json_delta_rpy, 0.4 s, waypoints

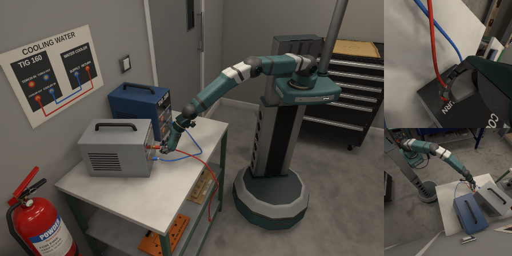R 311 -765 927, -38 -70 -60, 90 -12 -43, 8, tips 16 31 124, 16 64 125, 7 43 70. Base. Camera 1254 -655 1725, -81 4 -59, 7 100 -3

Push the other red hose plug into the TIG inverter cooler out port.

{"arm": {"position": {"x": -9.7, "y": 140.5, "z": 54.9}, "rotation": {"roll": -0.3, "pitch": 0.9, "yaw": 4.3}, "grip": 0.21, "thumb": {"thumb_x": -0.7, "thumb_y": -7.5, "thumb_z": 0.4}, "index": {"index_x": -0.7, "index_y": 6.6, "index_z": 1.0}, "middle": {"middle_x": -0.8, "middle_y": 0.5, "middle_z": 4.7}}}
